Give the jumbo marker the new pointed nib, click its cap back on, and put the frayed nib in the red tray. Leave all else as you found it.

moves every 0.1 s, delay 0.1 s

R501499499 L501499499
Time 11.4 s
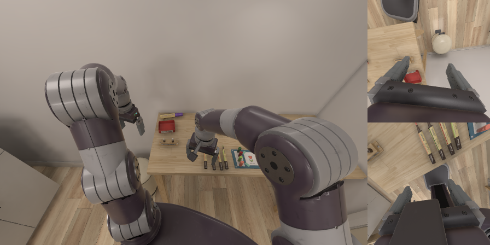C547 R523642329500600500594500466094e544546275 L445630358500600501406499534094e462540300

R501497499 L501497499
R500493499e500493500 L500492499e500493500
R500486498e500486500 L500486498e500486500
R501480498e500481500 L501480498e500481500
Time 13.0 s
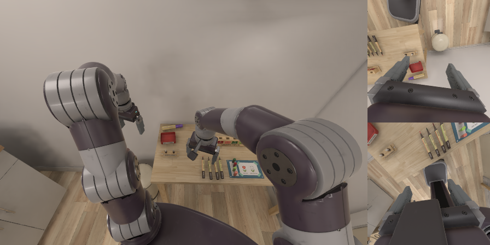C547 R523641329500600500594500466094e544547274 L445628358500600501406500534094e462541299

R501483498e499480502 L501483499e500481502
R501489499e499486503 L501489499e499486503
hold
hold
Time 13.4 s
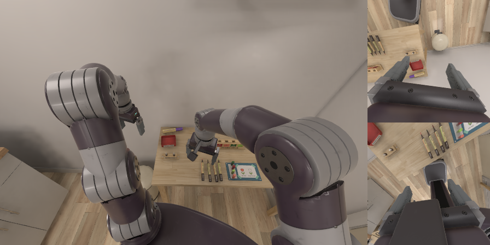C547 R523642329500600500594500466094e544546275 L445630358500600500406500534094e462540300

R501499498
hold
hold
B501500502
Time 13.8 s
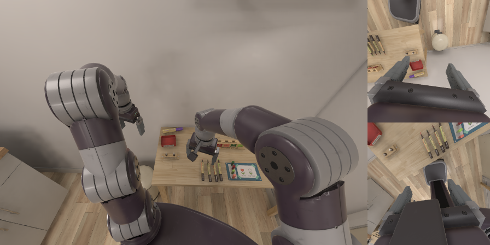C547 R523642329500600500594500466094e544546275 L445630358500600501406500534094e462540300

B504498509
B510496522
B516495536
B521493549
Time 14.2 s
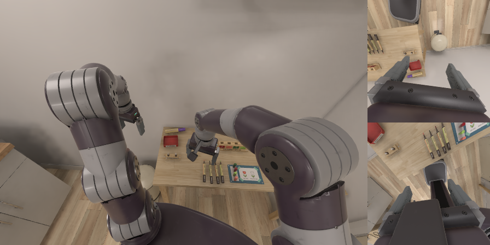C547 R523642329500600500594500466094e544546275 L445630359500600501406500534094e463540301

B526492559
B530491566
B531490570
B532490573
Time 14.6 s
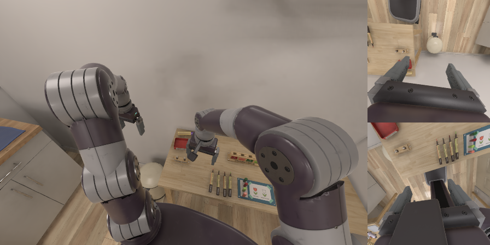C547 R523642329500600500594500466094e543546273 L445630359500600501406500534094e462540300

B532490573
B530491569
B527492561
B523493553
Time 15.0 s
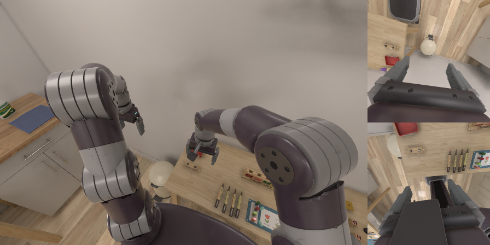C547 R522642329500600500594500466094e543546273 L444630358500600501406500534094e462540299

B518494541
B512495528
B506498514
hold
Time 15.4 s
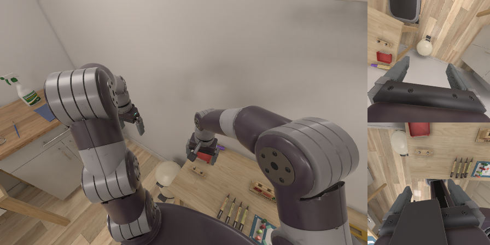C547 R522642328500600500594500466094e543546274 L444630358500600500406500534094e461540299

hold
hold
hold
R502500500500500500460 L503500500500500500460
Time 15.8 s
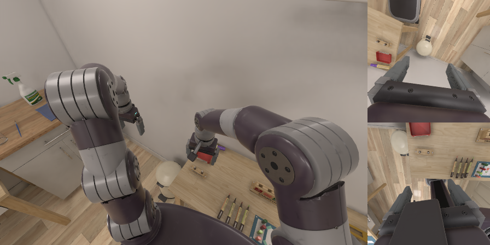C547 R523642329500600500594500466094e544546275 L445630358500600501406500534094e462540300

R504501500500497500460 L507504502500497500460
R507503500500494500463 L512510505500494500460
R512507501500490500500 L521519511501490499486
R516510503500486500500 L529526516501486498500
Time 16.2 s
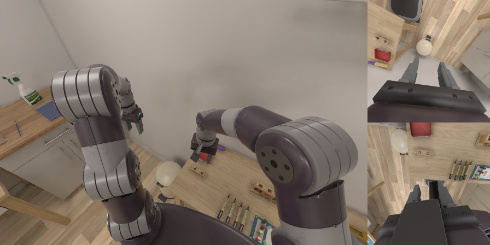C547 R525643329500600500596500472046e544546276 L448633361500600500404500528042e462541302

R519512504500483500500 L535531519501483498500
R520512504501482500500 L536533520501483498500
R520512504501482500500 L536533520502483498500
R520512504500483500500 L536532520502482498500
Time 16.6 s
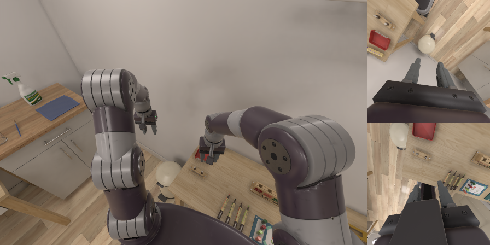C547 R532649331500600500600500498046e547547278 L463648369502600502400502504042e465547313

R520512504500483500500 L537532520502482498500
R520512504501482500500 L538532519502482497500
R520513504501482500500 L540530516502482497500
R519512504500482499500 L542527512502482498500
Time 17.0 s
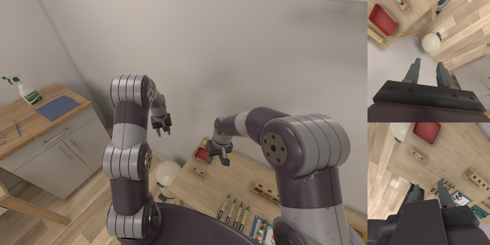C547 R541655333500600500597500524046e550550282 L479662378505600504403506477042e472556325

R520512504500482499500 L546525508502483498500
R520512504501482500500 L548523506502483497500
R520512503501483500500 L549521505502482497500
R520512503500483500500 L549521505502482498500
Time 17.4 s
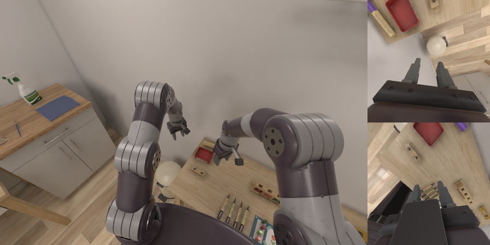C547 R549660336500600500587500550046e553553286 L499673383506600507413509452042e482565331

R520512504500482500500 L549522505502482498500
R519512505501482500500 L549521505502482497500
R519512504501482499500 L549521505502483497500
R519512503500482499500 L549522505502483497500
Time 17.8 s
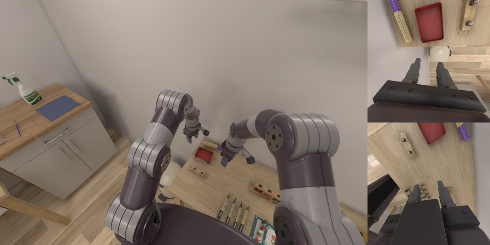C547 R558666338499600500570500571046e557556290 L520683385506599511429512431042e495575334

R519512504500483500500 L548522504502483497500
R519512505501483500500 L548522504501482497500
R518512504501483499500 L547520505501483498500
R517511503500484499500 L544519505502484498500
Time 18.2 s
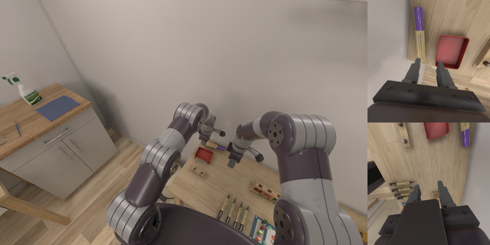C547 R566672340499600500549500587046e562561294 L541693388506599513450515415042e508588335

R512508502500488500500 L532514504502488498500
R507504501500493500500 L521509502501492498500
R503501500501497499500 L510504500
L502500500501499499500
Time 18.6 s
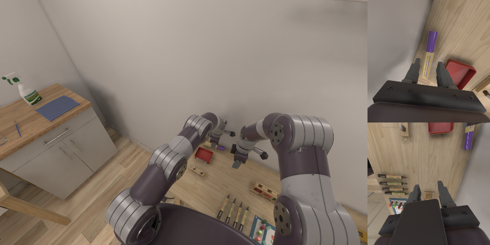C547 R571676341500600500534500594046e564564297 L553699389505599515464516408042e516602334

R499499499500500500500
L499499499
hold
hold
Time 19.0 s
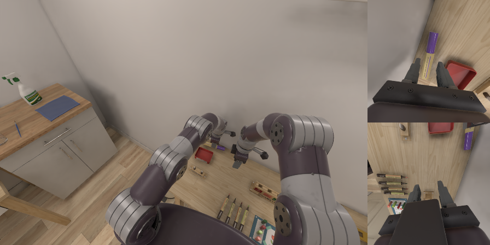C547 R571676341500600500534500594046e565564297 L554699389506599516465517408042e516602334

hold
R499498498 L499498499
R498498498
L499498498
hold
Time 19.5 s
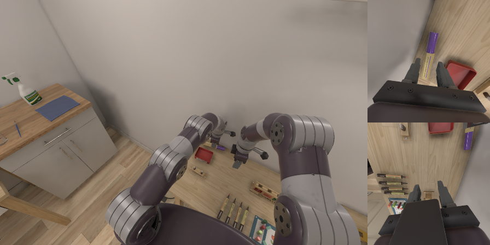C547 R571675341500600500534500594046e565564297 L554699389506598516465517408042e516602334

hold
R500499499
L499502500
L498507502
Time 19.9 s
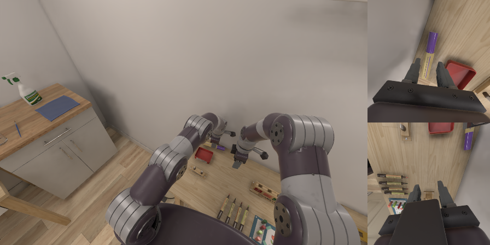C547 R571675341500600500534500594046e565564297 L554699389506598516465517408042e516602334

L497513504
L498521504
L499521504
L500515502
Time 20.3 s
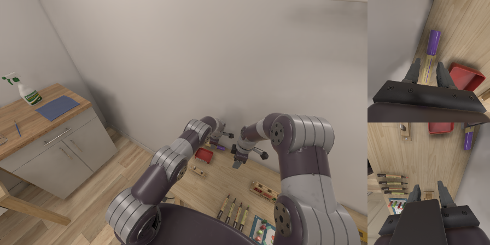C547 R571675341500600500534500594046e565564297 L553706391506599516465517408042e516608335

L500508500
L499503499
hold
hold
L500499499500500500460
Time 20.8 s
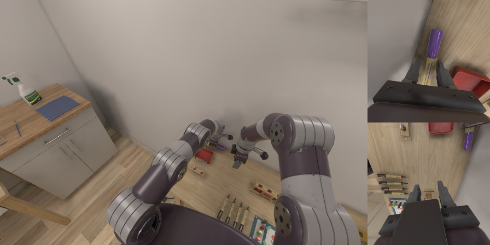C547 R571675341500600500534500594046e565564297 L553710392506599516465517408042e516614336

L500499499500500500460
L499499499500500500472
hold
L499496498500500499500
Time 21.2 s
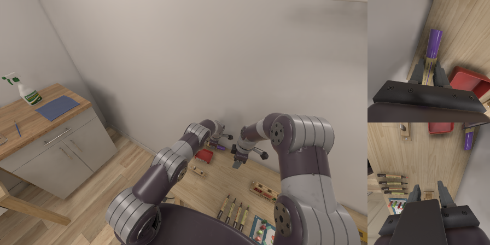C547 R571675341500600500534500594046e565564297 L553710392506599516465517408026e516614336

L500490497499501498500
R497499500501500501500 L500481496497501495500
R494499501502500504500 L498472493495500493500
R489499502503500508500 L495467488494500490500
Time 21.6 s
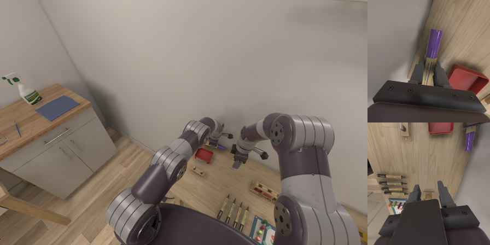C547 R571675341499600500534500594046e565564297 L553706391510598514465517408026e515609336

R483499504504500513500 L490469483492501488500
R479499507506500516500 L485475476490501486500
R478498508507500518500 L480483471490501485500
R477498508507500518500 L475488468490501485500
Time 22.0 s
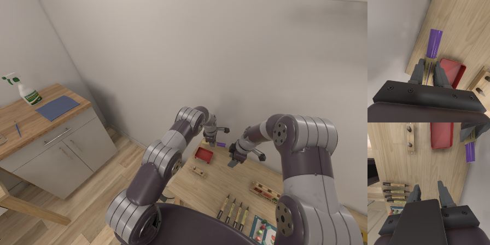C547 R564675343482598506534500594046e567564297 L549694384527596504466513407026e507592337

R477498508507500518500 L474490466490501486500
R477497508507500519500 L474491465490501485500
R477497507507500519500 L474491464489501485500
R478497507507500518500 L476495468490501485500
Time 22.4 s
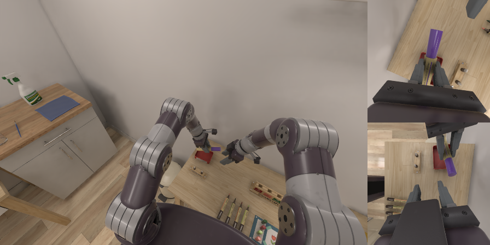C547 R554675347457589516534500594046e570568297 L539689370547588490467507406026e496583337

R478499507506500517500 L480502472491502486500
R477503507505500514500 L486507478492502488500
R478509507504500510500 L492509488494500492500
R481512506502500506500 L496508493497500495500
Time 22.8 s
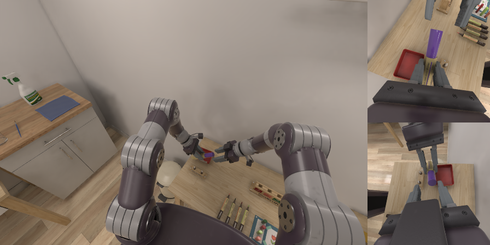C547 R545675351437575523534500594046e572574300 L530690359563574479466502406026e486586340

R486511503
R492507501
hold
hold
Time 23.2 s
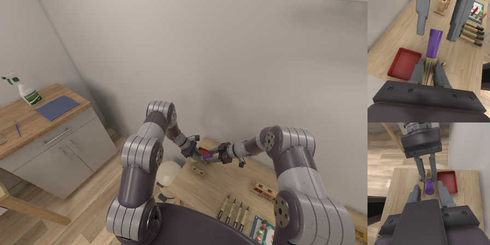C547 R539680353434571524534500594046e570580303 L529692357567571476466500406026e484589341

R500499499
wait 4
L500500499
hold
hold
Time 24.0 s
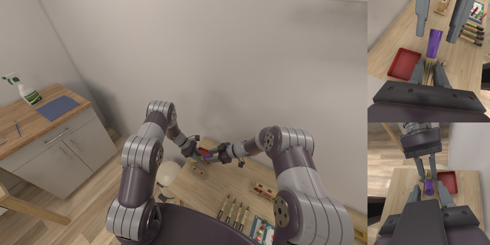C547 R539680353434571524534500594046e570580303 L529692357567571476466500406026e484589341

hold
R499502499
R498505499501500500500
R498506500
R498505500501499500500
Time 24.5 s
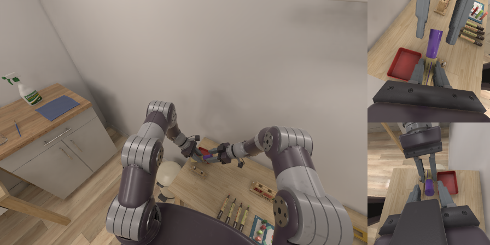C547 R538681353434571524534500594046e570581303 L529692357567571477466500406026e484589341

R499503500
hold
hold
R500499498500500500460
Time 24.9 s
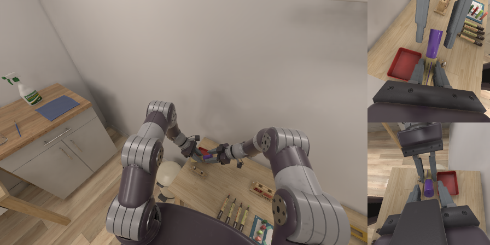C547 R538683354433571524533499594046e570583304 L529692357567571476466500406026e484589341

R500499498500500500460
R500499499500500500472
hold
hold
R502497498
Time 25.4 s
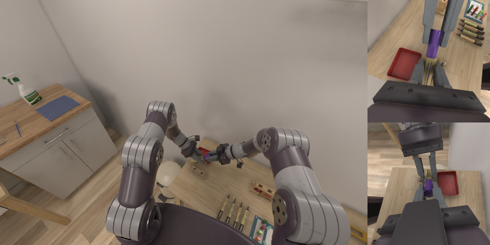C547 R538683354433571524533499594023e570583304 L529692357567571476466501406026e484589341

R504494497
R510488495 L500499499
R516483493
R519481492500500500500
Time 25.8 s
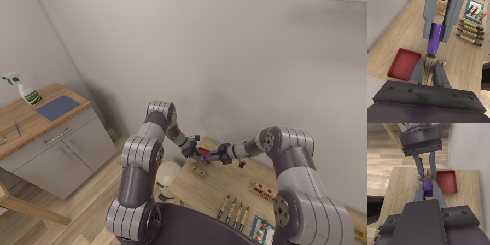C547 R541680352434571524533499594023e571581303 L529692357567571476466500406026e484589341

R518485492499500498500
R516494493498500494500
R512504495496500490500
R509514496495500486500
